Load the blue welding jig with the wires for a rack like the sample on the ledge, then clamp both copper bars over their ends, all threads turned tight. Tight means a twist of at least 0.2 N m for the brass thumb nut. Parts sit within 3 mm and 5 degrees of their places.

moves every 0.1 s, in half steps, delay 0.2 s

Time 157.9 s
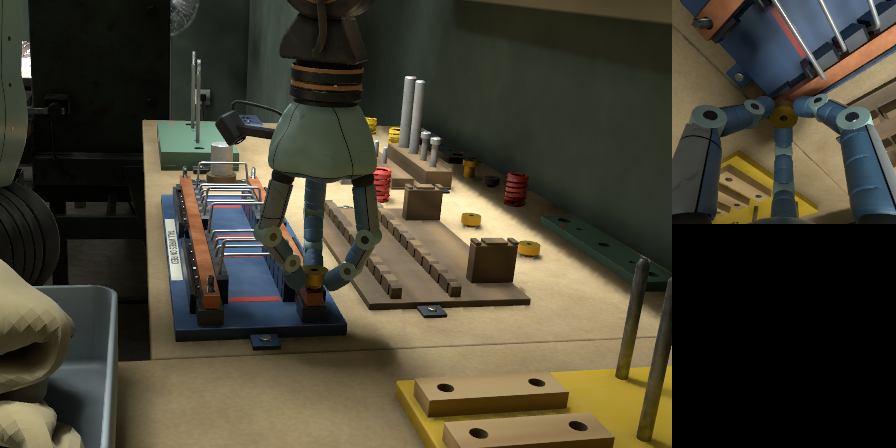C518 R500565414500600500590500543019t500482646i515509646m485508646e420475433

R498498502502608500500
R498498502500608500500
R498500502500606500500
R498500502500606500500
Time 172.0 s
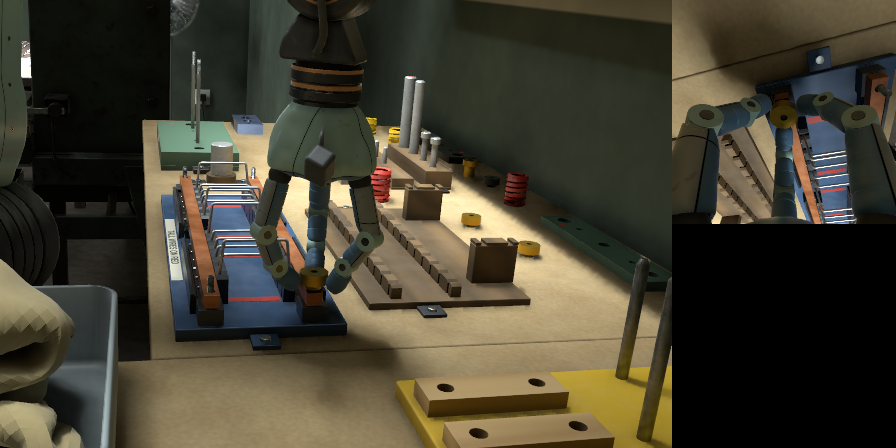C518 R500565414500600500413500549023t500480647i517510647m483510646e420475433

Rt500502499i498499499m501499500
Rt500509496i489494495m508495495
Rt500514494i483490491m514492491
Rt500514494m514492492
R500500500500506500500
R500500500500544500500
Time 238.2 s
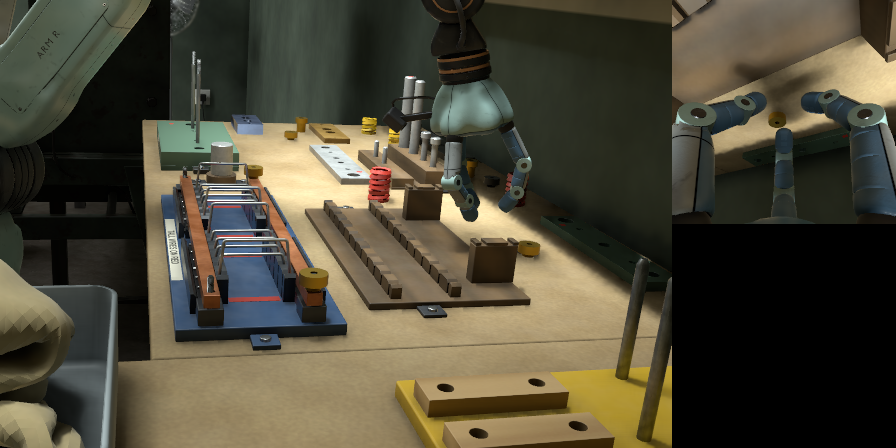C518 R553567479526597499561485578036t500474646i523513646m478513647e452495492

R525510492498496500500
R508504498
hold
hold
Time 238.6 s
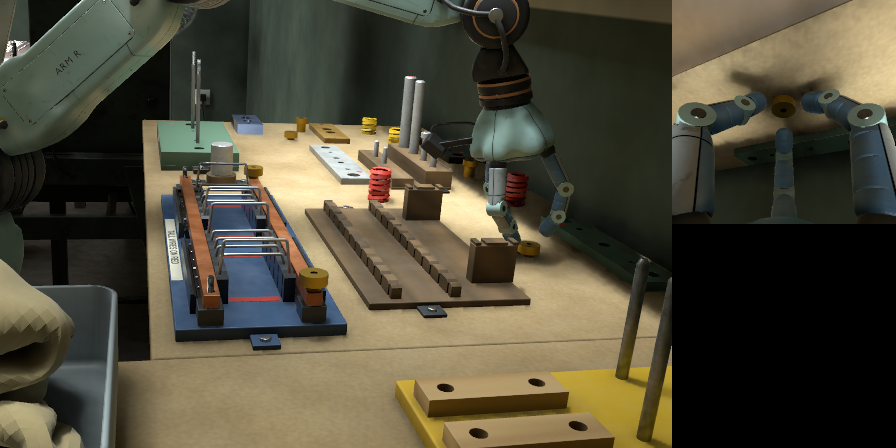C518 R560570477525597498558486580036t500474646i523513646m478513647e459501490

R508506500499498506500
R514512499499496513500
R514520499500496516500
R506518499502498516500
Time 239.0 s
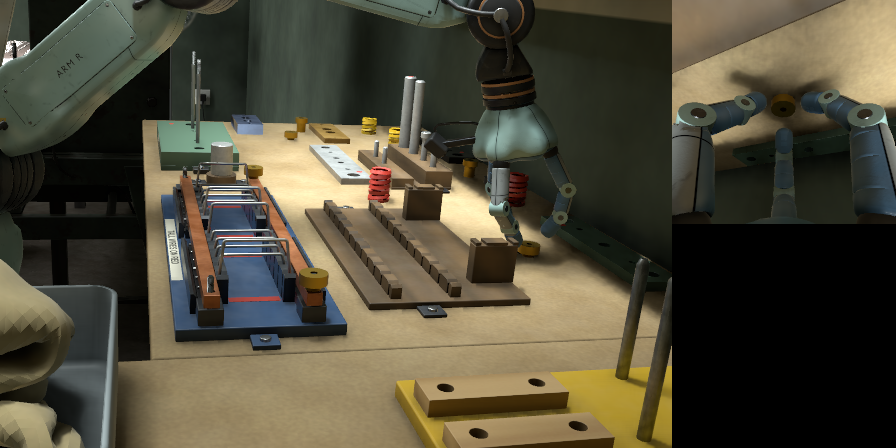C518 R562572477521598498558489581036t500474646i523513646m478513647e462505489

R502512500
R500504500500500502500
hold
hold
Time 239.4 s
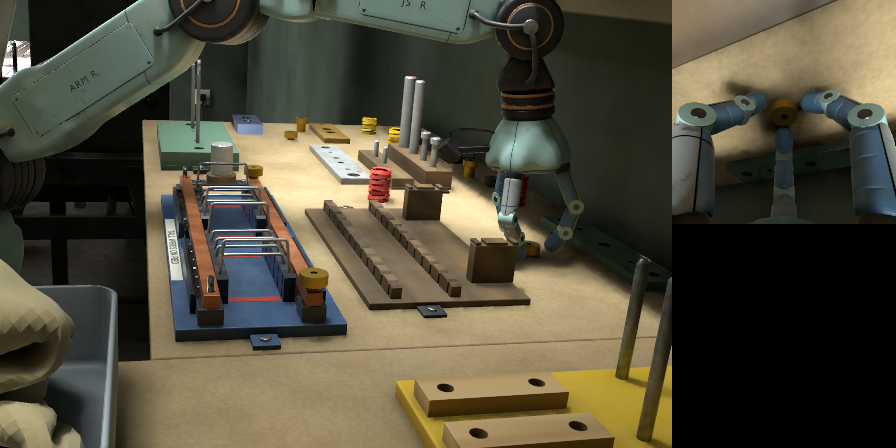C518 R562574477514599499558493581036t500474646i523513646m478513647e467511488

Rt500504500i496498500m504497500
hold
Rt500504500i496498500m504497500
Rt500504500i496498500m505498500
Rt500504500i496498500m505498500
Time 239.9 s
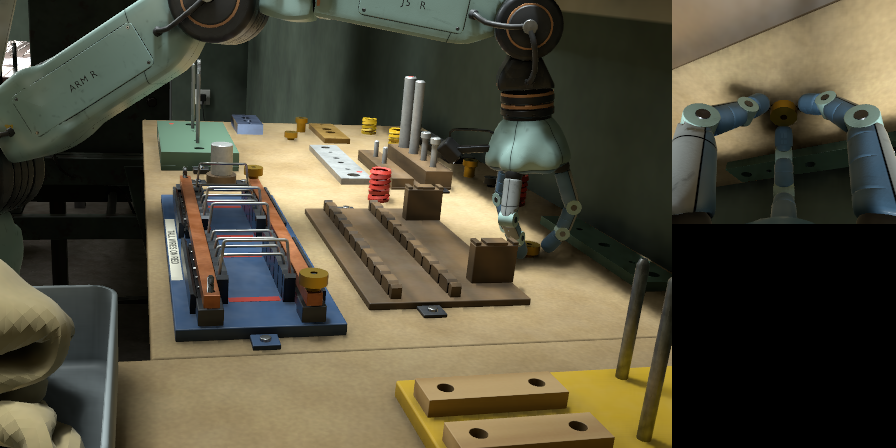C518 R562574477514599499558493581028t500477646i519511646m481510647e467511488

Rt500504500i496498500m505498500
Rt500504500i501500500m500500499
Rt500503499i495497498m505497497
Rt500506497i490494495m511494494
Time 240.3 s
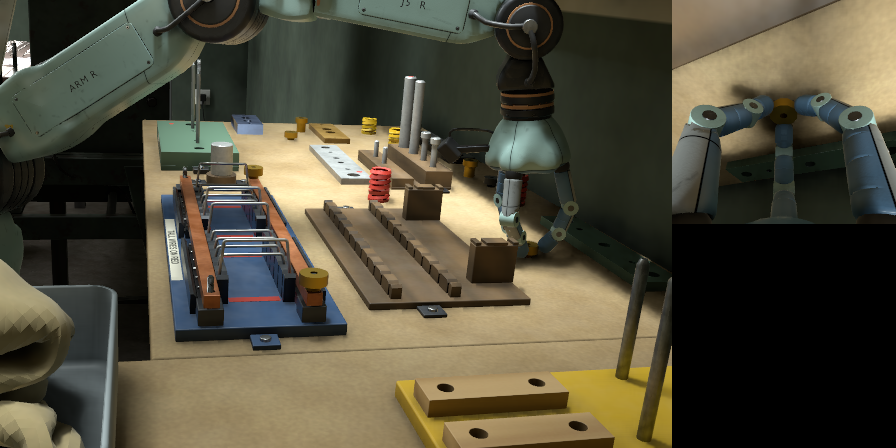C518 R562574477514599499558493581022t500481647i517510647m484510647e467511488

Rt500509495i485491492m515491492
R500498498i486492493m514492493
R490490494499496494500t500510495i487493493
R478480484500494490500m512492494
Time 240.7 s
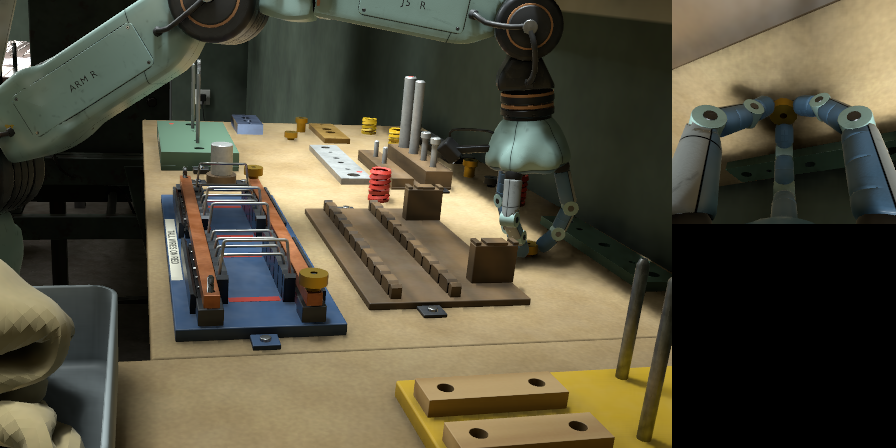C518 R562574477514599499558493581020t500481646i516509646m486509646e467511488

R454470467499490488500
R435468449498484490500
R423464442497482495500
R419462434498480500500
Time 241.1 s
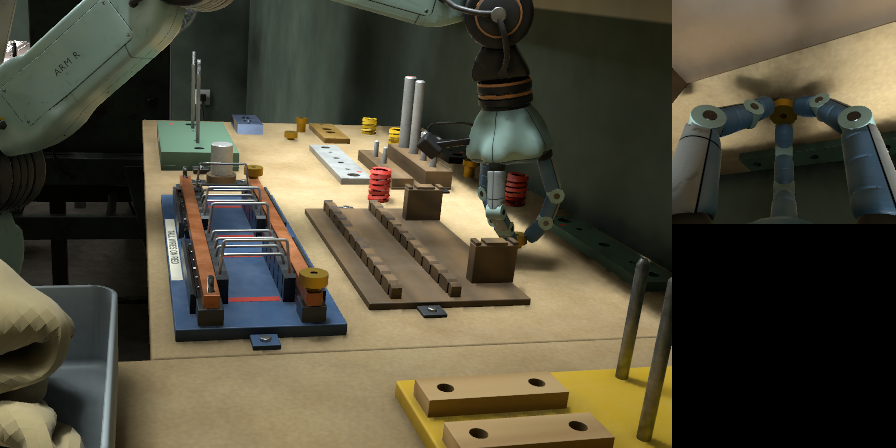C518 R553569470522598499550489586019t500482646i516509646m485509646e455498488

R417464433499480504500
R419468430499480504500
R418472428499480504500
R419474424497480505500
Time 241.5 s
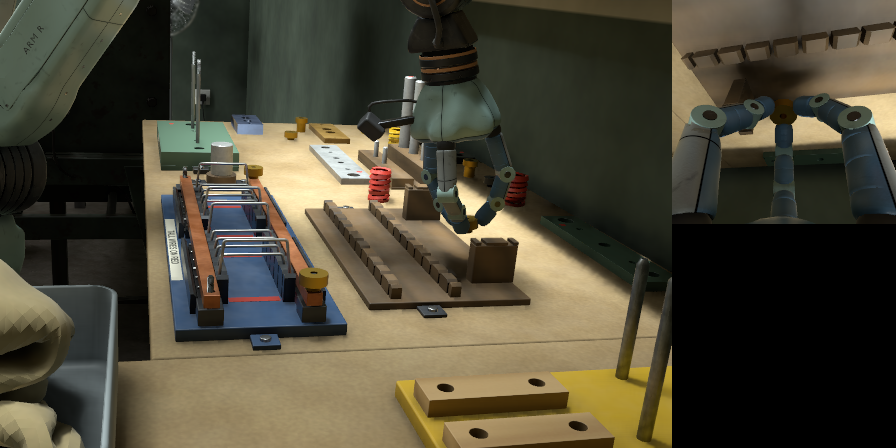C518 R535561456522598502537490593019t500482646i516509646m485509646e442488486

R421474424497480505500
R422476425499478506500
R422478425499478506500
R424478425497478505500
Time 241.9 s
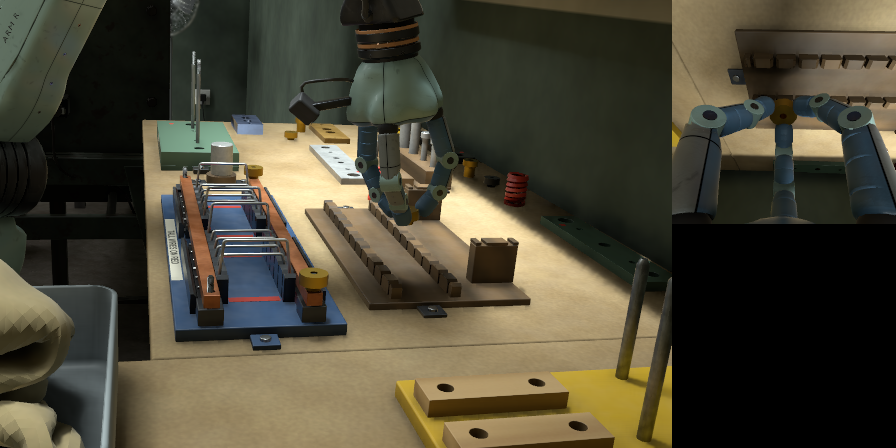C518 R517556439518598504521492597019t500482646i516509646m485509646e434484484

R419480424497478505500
R420488426499478504500
R416498427499478504500
R417508433499480504500
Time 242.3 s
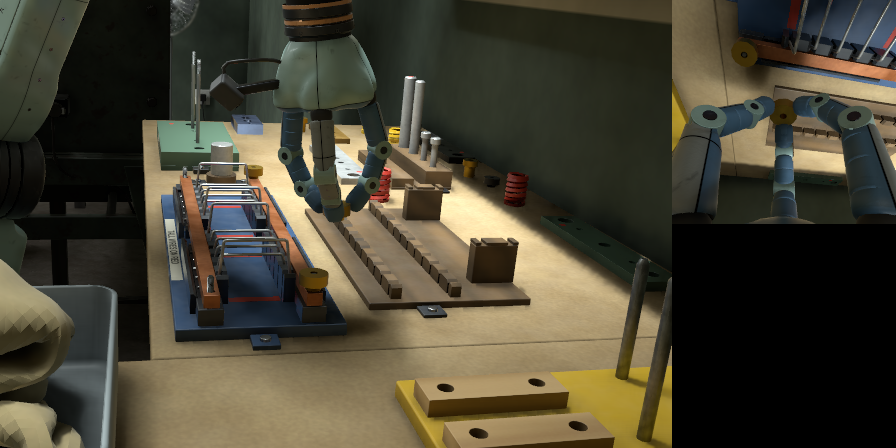C518 R499552422515599506505493600019t500482646i516509646m485509646e430482481

R421518440499480504500
R433526449499482504500
R454528467498488502500
R476524485
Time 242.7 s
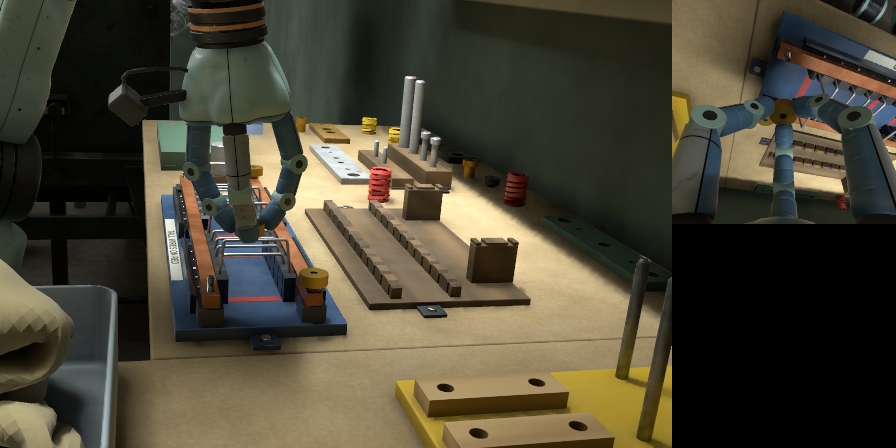C518 R482555410512599508490493599019t500482646i516509646m485509646e428482477

R493514495500498502500
hold
hold
hold
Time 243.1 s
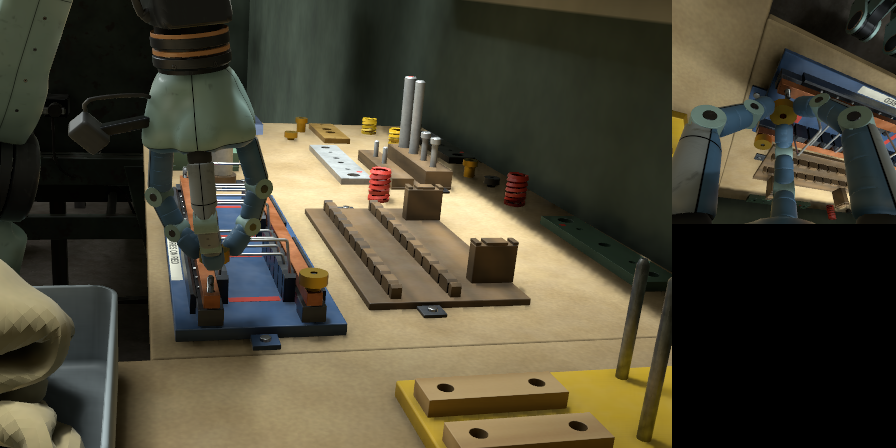C518 R479559408511599509488493599019t500482646i516509646m485509646e428482475

R497506503
R493514506
R495514505
R498514502
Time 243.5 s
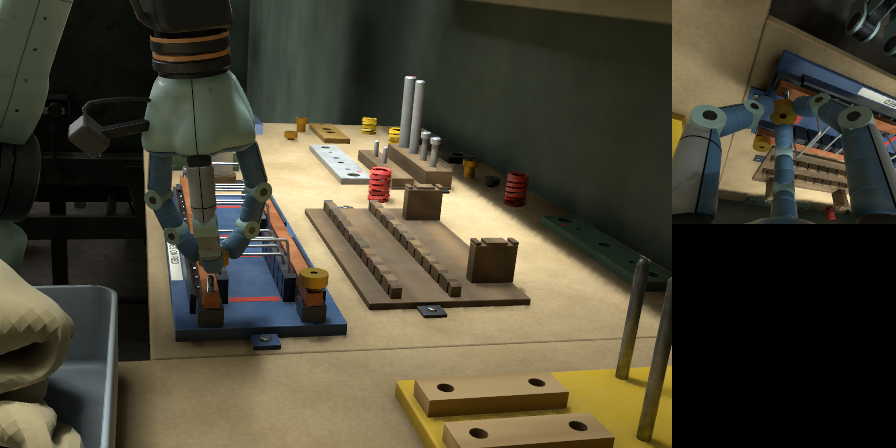C518 R479560408511599509488493599019t500482646i516509646m485509646e428482476

R500516500
R500518500
hold
hold
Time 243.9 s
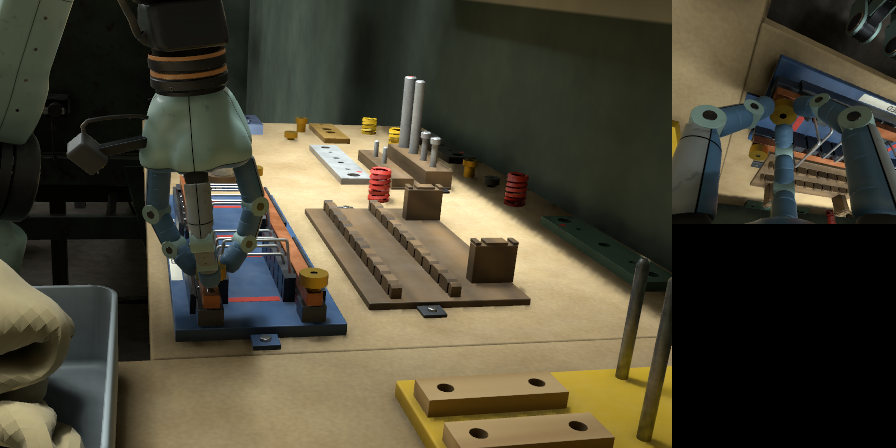C518 R478564409511599509488493599019t500482646i516509646m485509646e428482476

R500500500
hold
Rt500507497i490495495m510494495
Rt500502499i497498499m503498499
Rt500499500i501500500m499501500
Rt500497500i502501500m498501500
Rt500498500
hold
R500502500498498502500t500501500
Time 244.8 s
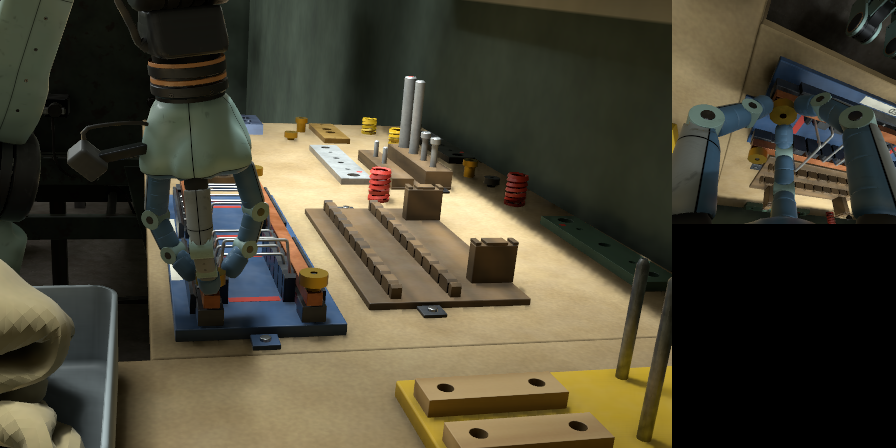C518 R478564409511599509488493599024t500479646i518510646m483510647e428482476

R500502500491496512500t500501500
R502502500482494520500
R504502501487492515500
R502500502495492505500
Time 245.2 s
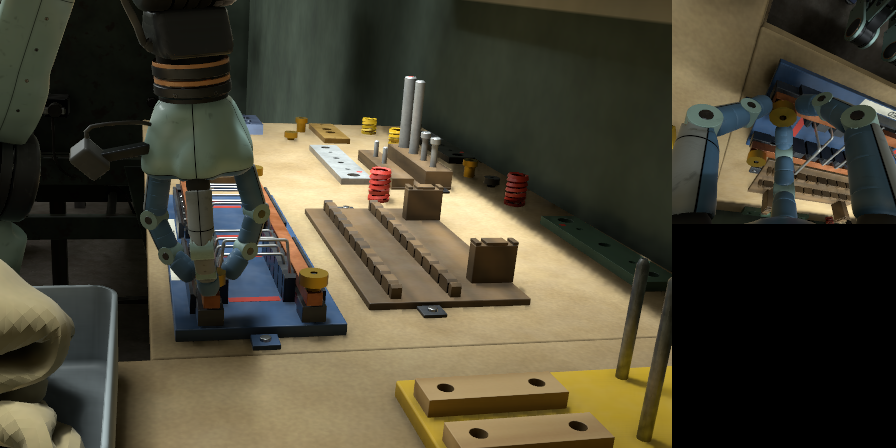C518 R478564408505600504486497599025t500480646i518510646m482510647e429483477

hold
R498500500500498500500
hold
hold
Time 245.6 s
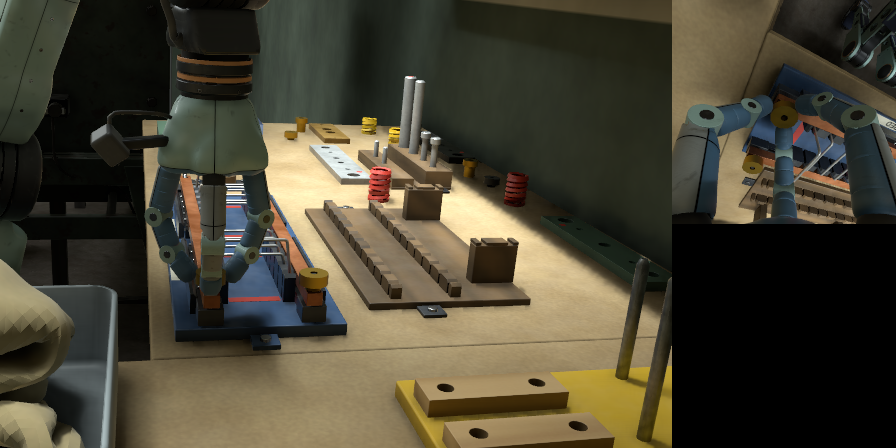C518 R478564408500600500482500598025t500480646i518510646m482510647e429483478

Rt500504501i497498501
hold
Rt500504500i496498500
Rt500502499i498499499m502499499
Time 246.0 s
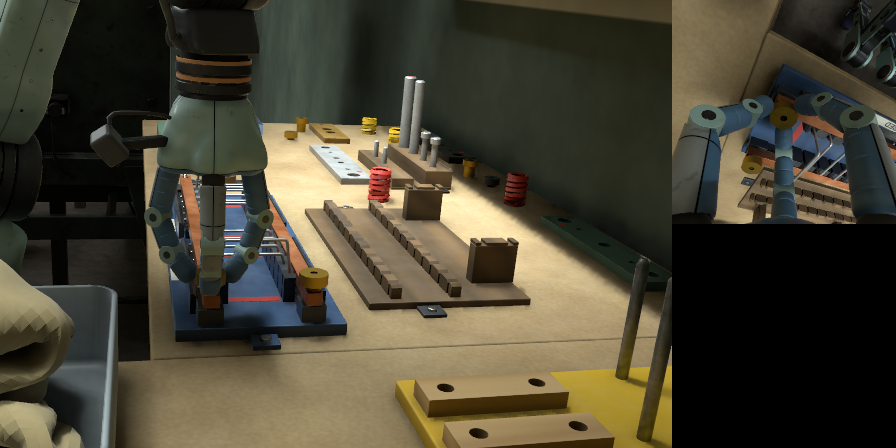C518 R478564408500600500481500598022t500482647i517509647m482510647e429483478

Rt500508496i490495495m510494495
Rt500514493i483490490m518490490
R500500500500508500500t500518491i478488486m522488487
R500500500500546500500t500517491i479489487
R500500500500586500500
R500498502500604500500m520487488
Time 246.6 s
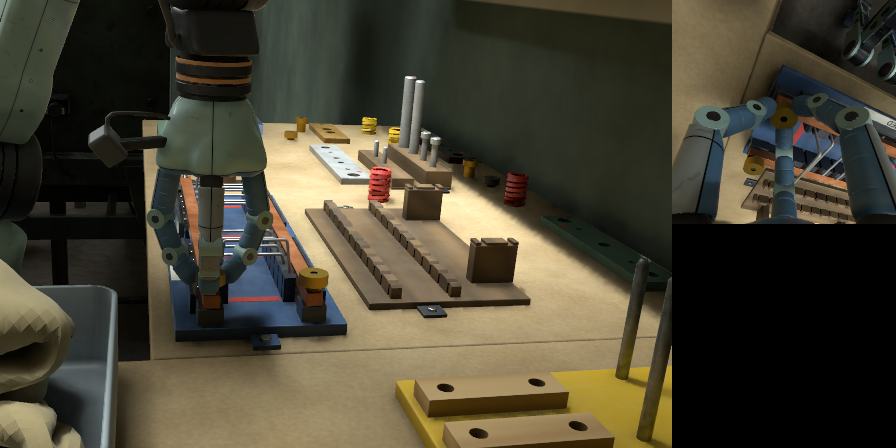C518 R478564408500600500496500600018t500484646i515507646m484510646e429483477

R502498500500606500500
R502500500500606500500
R502500500500608500500
R502498500500606500500
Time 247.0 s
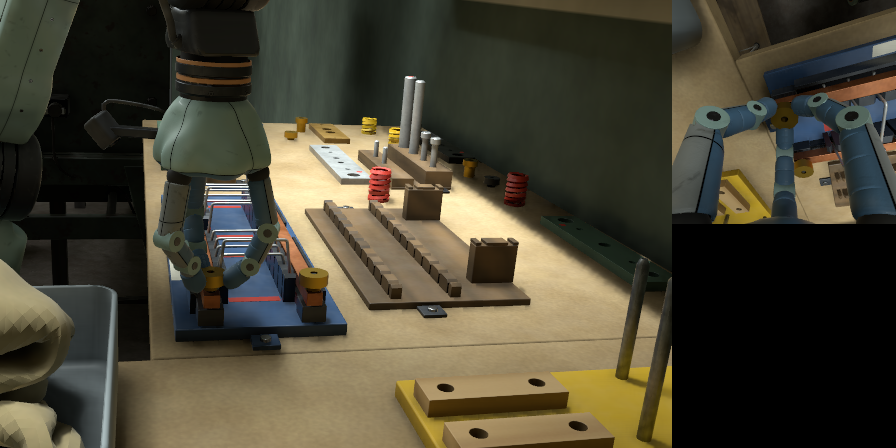C518 R478565408500600500569500572018t500484646i515507646m484510646e429483477

R502500498500608500500i478491487m519486488
R502500498500608498500
R502498498500608498500
R500500498500610500500
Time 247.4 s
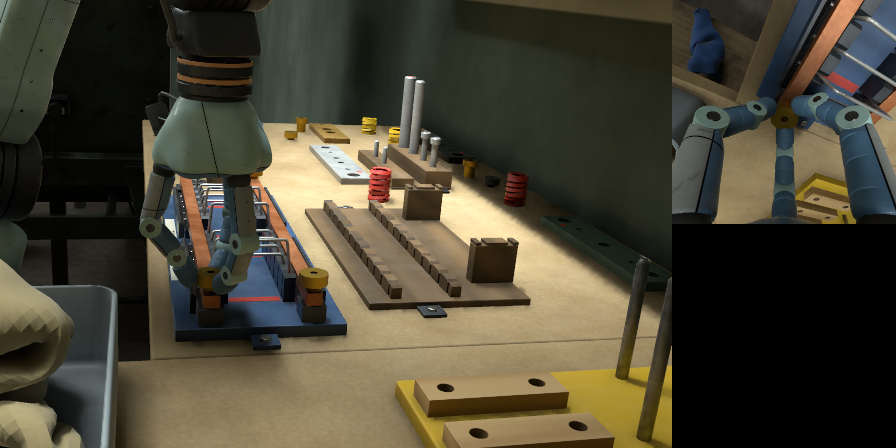C518 R478565409500600500600500500018t500484646i515507646m484510646e429483477

R499500496500610500500
R499500496500608500500
R499500496500606500500
R499500496500608500500
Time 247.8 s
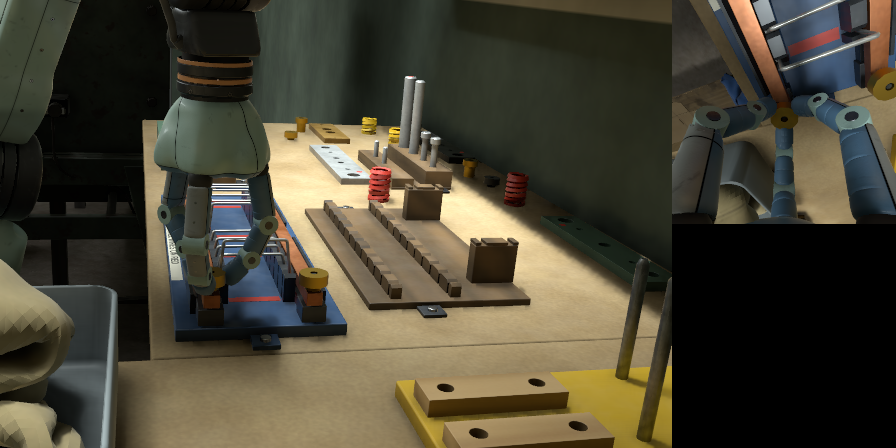C518 R479565409500600500568500427018t500484646i515508646m484510646e429483477

R497500497500608500500
R497500497500606500500t500516492i478492487m519486488
R497500497500610500500
R496500499500608500500
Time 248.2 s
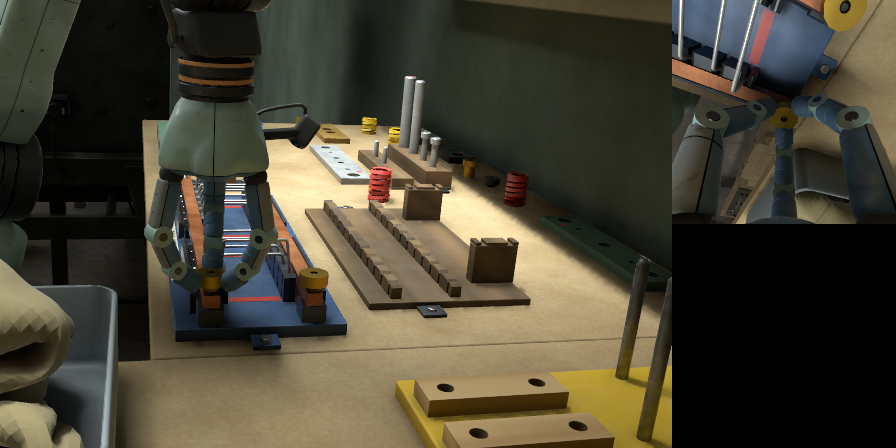C518 R479565409500600500493500400018t500484646i515508646m484509646e429483477

R496500499500608500500
R496500499500608500500
R496500499500608502500
R496500501500608502500
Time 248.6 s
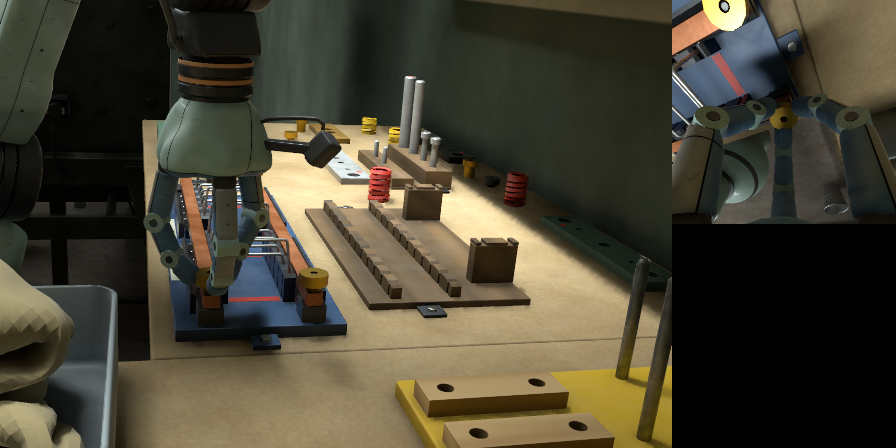C518 R479565408501600500423501436018t500483646i515508646m484509646e429483477

R496500501500608500500
R496500501500606500500
R498500500500608500500
R498500502500610502500
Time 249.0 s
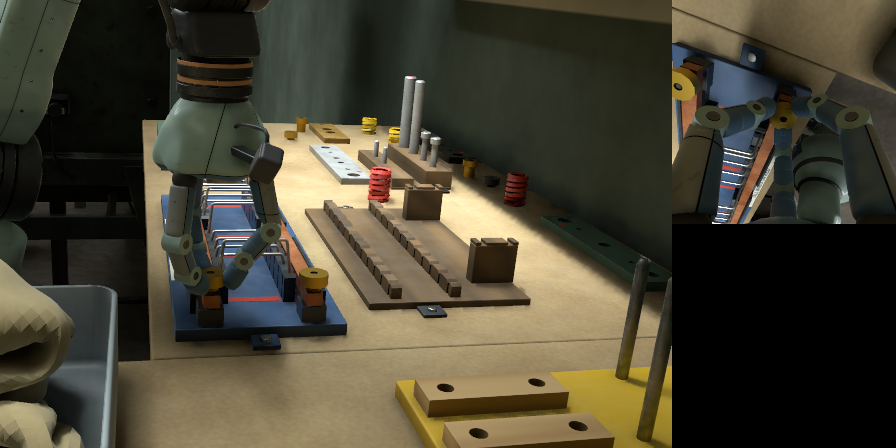C518 R479565408500600500401500512018t500483646i514508646m483508646e429483477

R498500502500602502500
R498500502500562500500
R498500502500522500500
R500500502500504500500
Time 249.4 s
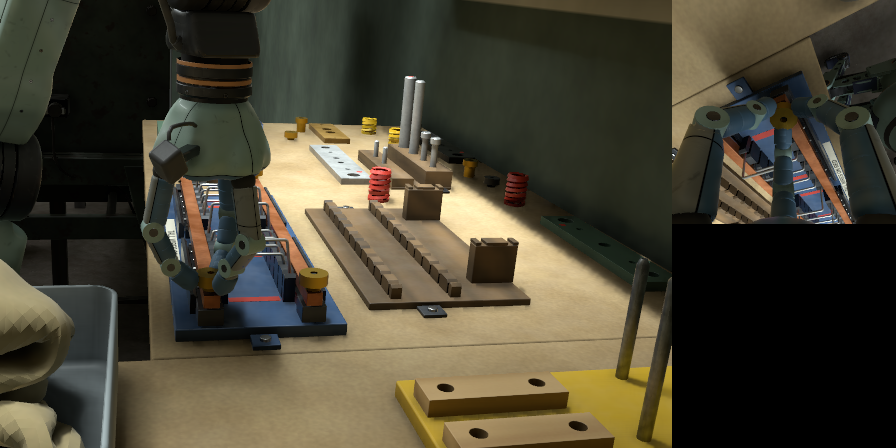C518 R478565408500600500431500572018t500483646i514508646m483508646e429483477

hold
Rt500513494i484493492m516491492
Rt500504498i494498498m506497498
Rt500499500i501500500m499500500
Rt500497500i502501500m497501500
Rt500497500i502502500
Rm498501500
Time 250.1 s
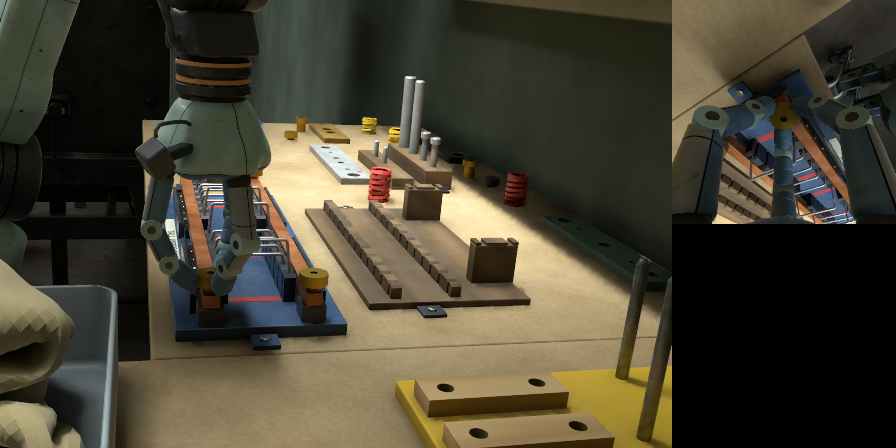C518 R478565408500600500432500573022t500482647i516509647m482509646e429483477

Rm500500499
Rm501500500
R500498500500492500500i500500499
R500492500500454500500t500499500i501500500
R500488500500412500500m500501500
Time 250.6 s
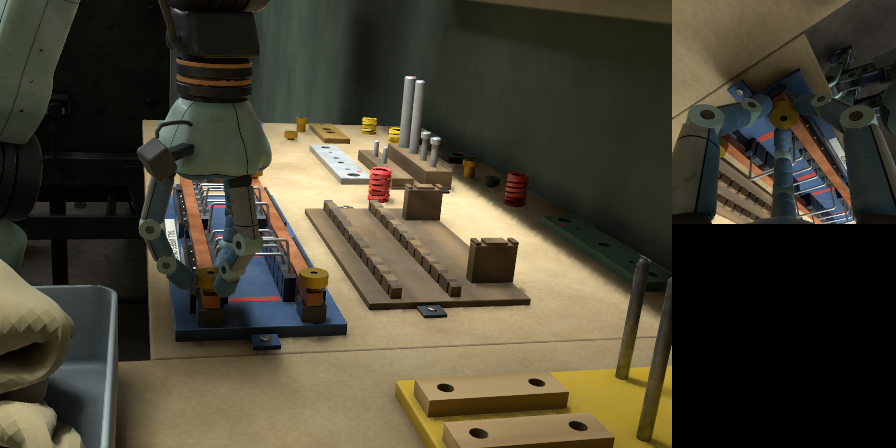C518 R478565408500600500431500573026t500479647i517510647m481510646e429483477

R500486500500394500500t500499500i502501500
R500486498500390500500
R500492498500388500500i501501500
R500498500500392500500
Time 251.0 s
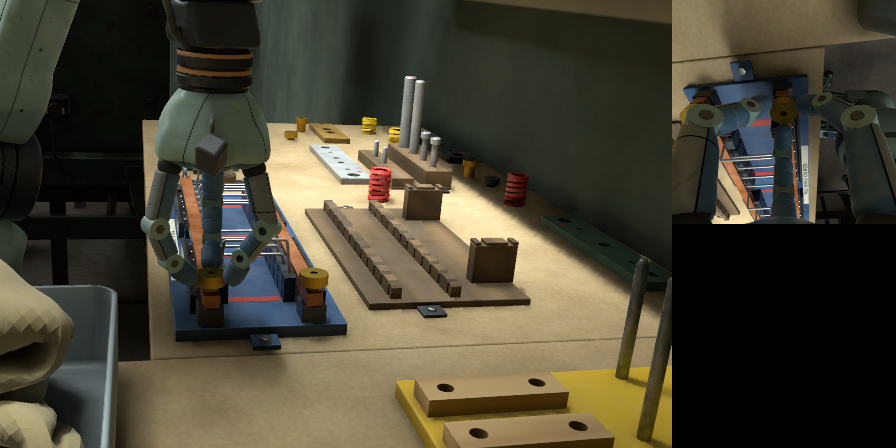C518 R478562408500600500401500516027t500478647i519511646m481510646e429482478

R500500500500392500500
R500500500500392500500
R500500500500388500500
R500500500500390500500
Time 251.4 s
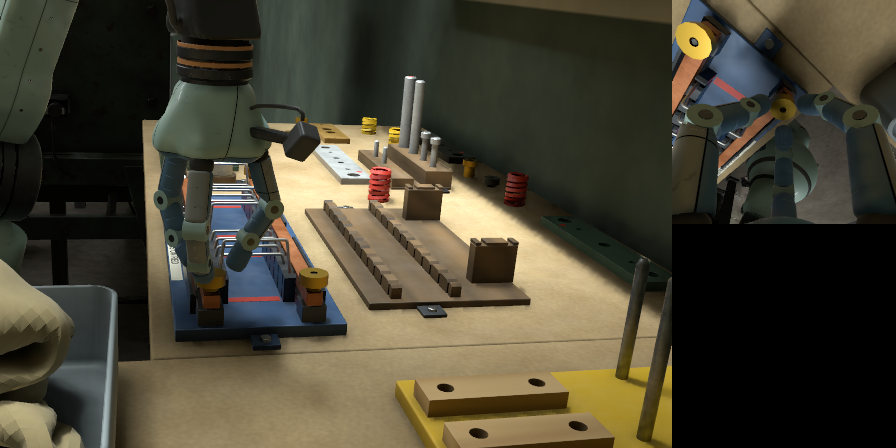C518 R478561408500600500422500438028t500478647i519511646m481511646e429482478

R498500500500392500500
R500500500500392500500
R500500500500390500500
R500500500500388500500
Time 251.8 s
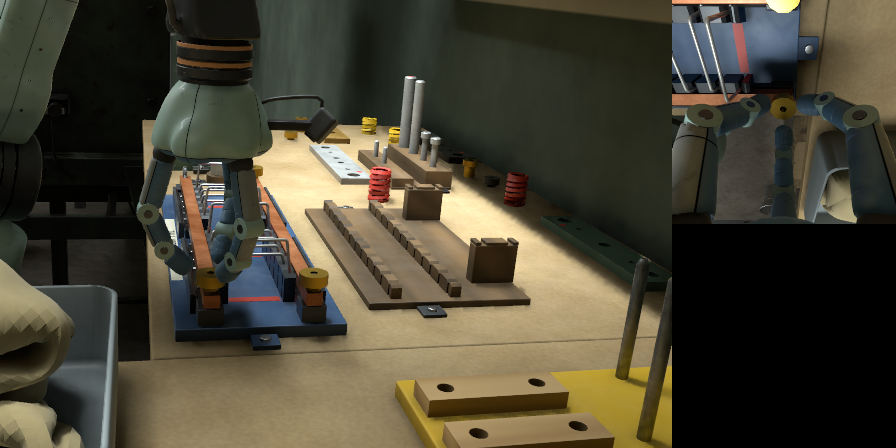C518 R478561408500600500493500400028t500478647i519511646m481511646e429482478

R500500500500390500500
R500500500500390500500
R500500500500390500500
R500500500500390502500
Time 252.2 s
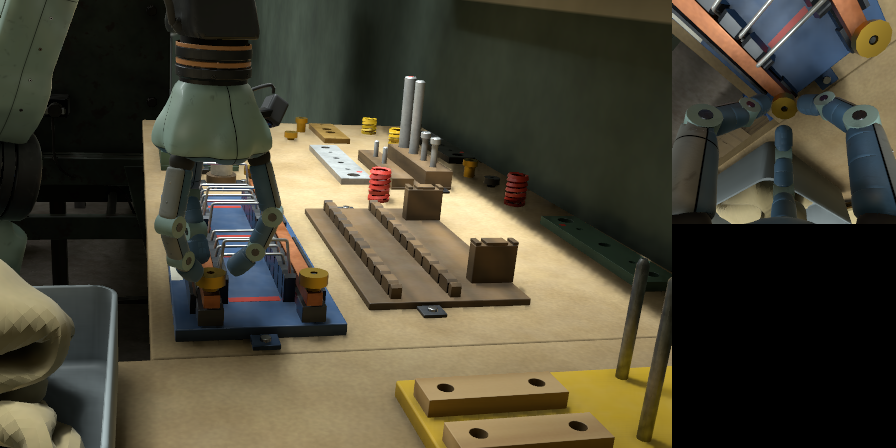C518 R478561408500600500569500428028t500478647i519511646m481511646e429482478

R500500500500390502500
R500500500500390500500
R500500500500392500500
R500500500500390500500
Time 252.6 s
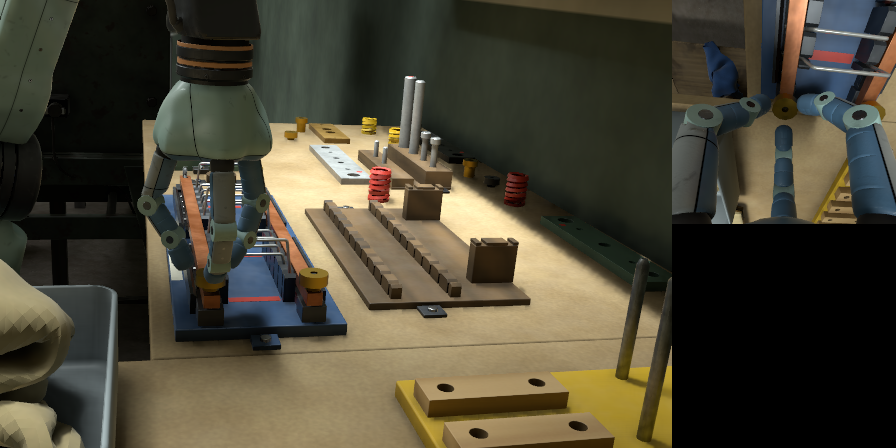C518 R478561408500600500600500504028t500478647i519511646m481511646e429482478

R500500500500390500500
R500502500500392500500
R500506500500392500500
R500512500500392500500
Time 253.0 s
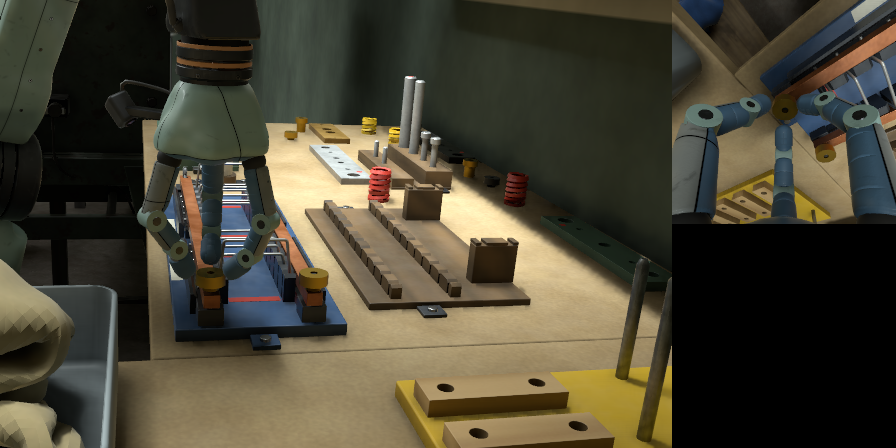C518 R478561408500600500565500576028t500478647i519511646m481511646e429482478

R500514500500390500500
R500514500500396500500
R500508500500436500500
R500502500500480500500
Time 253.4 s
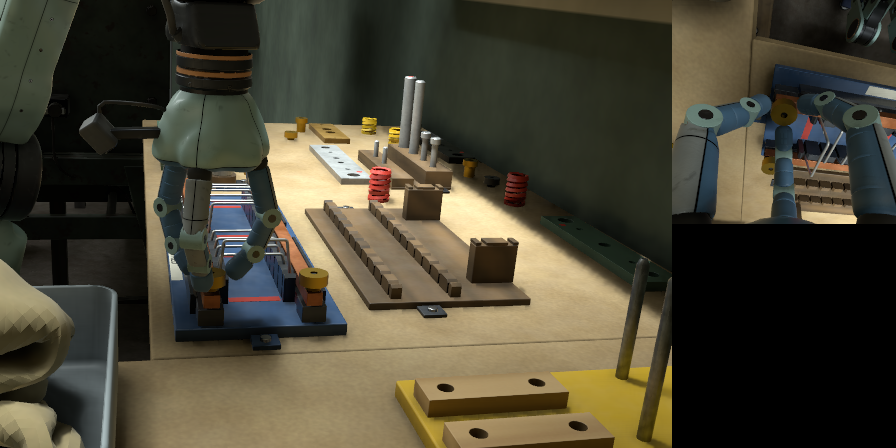C518 R478564408500600500487500599028t500478647i519511646m481511646e429483477

hold
hold
Rt500505500i496498500m504498500
hold
Rt500505500i496498500m501500500
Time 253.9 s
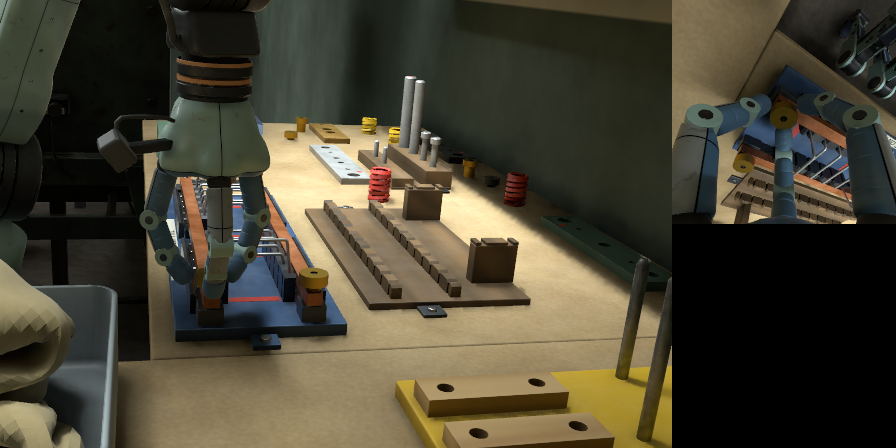C518 R478565408500600500470500595028t500478647i519511646m481511646e429483477

Rt500500499i496497500m499501500
Rt500502499i499499499m502499499
Rt500508496i492495495m511494495
Rt500514494i486492492m517490491
hold
R500500500500524500500
